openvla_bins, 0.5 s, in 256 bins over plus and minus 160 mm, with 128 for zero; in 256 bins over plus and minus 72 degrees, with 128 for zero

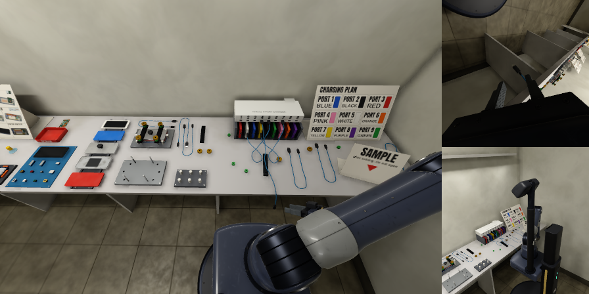R 316 282 780, -70 5 71, -71 3 -70, 44. Base. Head 0 52. Camera 1541, 0 -61 -79

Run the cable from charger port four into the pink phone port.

123 129 132 136 127 124 64 128 128 128 128 128
